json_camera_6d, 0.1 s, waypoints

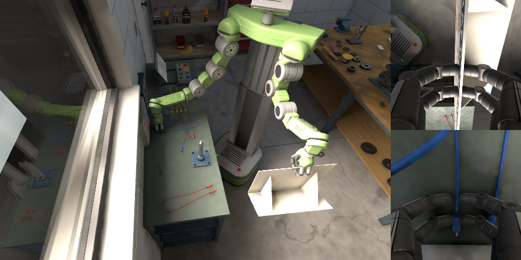R -271 -15 1623, 0 63 78, 17 77 -62, 9, tips 18 -13 131, 18 12 131, -18 13 131, -18 -12 131. L 539 206 1125, 1 63 77, 10 77 -63, 0, tips 18 13 129, 18 -2 129, -18 -2 129, -18 13 130. Base. Camera 1250, -1 -63 -78
{"right": {"position": [-0.271, -0.015, 1.623], "rotation": [0.985, -0.133, 0.112, 0.174, 0.768, -0.617], "gripper": 0.009, "thumb": [0.018, -0.013, 0.131], "index": [0.018, 0.012, 0.131], "middle": [-0.018, 0.013, 0.131], "ring": [-0.018, -0.012, 0.131]}, "left": {"position": [0.539, 0.206, 1.125], "rotation": [0.995, -0.082, 0.055, 0.098, 0.770, -0.631], "gripper": 0.000, "thumb": [0.018, 0.013, 0.129], "index": [0.018, -0.002, 0.129], "middle": [-0.018, -0.002, 0.129], "ring": [-0.018, 0.013, 0.130]}, "base": [0.000, 0.000, 0.000]}

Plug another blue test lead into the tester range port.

{"right": {"position": [-0.269, -0.014, 1.625], "rotation": [0.985, -0.136, 0.109, 0.174, 0.768, -0.616], "gripper": 0.000, "thumb": [0.018, -0.008, 0.131], "index": [0.018, 0.006, 0.131], "middle": [-0.018, 0.014, 0.131], "ring": [-0.018, -0.013, 0.130]}, "left": {"position": [0.538, 0.205, 1.125], "rotation": [0.996, -0.070, 0.047, 0.083, 0.771, -0.631], "gripper": 0.000, "thumb": [0.018, 0.003, 0.124], "index": [0.018, 0.015, 0.113], "middle": [-0.018, 0.015, 0.113], "ring": [-0.018, -0.005, 0.118]}, "base": [0.000, 0.000, 0.001]}
